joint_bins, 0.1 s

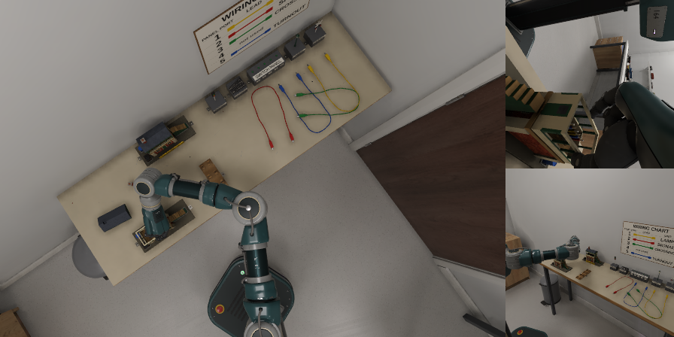R joints 85 55 -92 77 142 -91 -151, 517 -191 111, 22 60 -77, -92 38 3, 33, tips 14 14 124, 15 79 126, 6 45 63, -10 43 56, -22 42 51. Torso joints 624. Base. Camera 276 -451 1277, 6 -9 -99, -84 -54 0

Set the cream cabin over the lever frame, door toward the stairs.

128 128 128 128 128 128 128 74 128 114 130 126 142 130 128 128 128 128 128 128 128 128 128 128 128 128 128
